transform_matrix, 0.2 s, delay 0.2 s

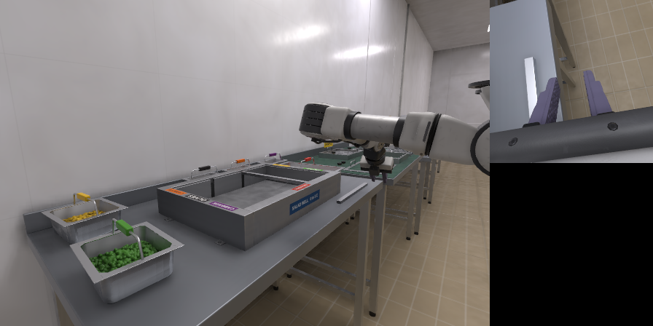R 455 -573 52, -11 -64 -76, -99 17 0, 32. Base. Camera 408 583 312, 51 -84 -17, -86 -52 -2
matrix: -0.125 -0.986 -0.111 0.455 -0.750 0.168 -0.640 -0.573 0.649 0.003 -0.761 0.052; gripper: 0.032
base: 0.000 0.000 0.000

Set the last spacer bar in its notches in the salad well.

matrix: -0.161 -0.985 -0.059 0.471 -0.813 0.166 -0.557 -0.555 0.559 -0.042 -0.828 0.110; gripper: 0.023
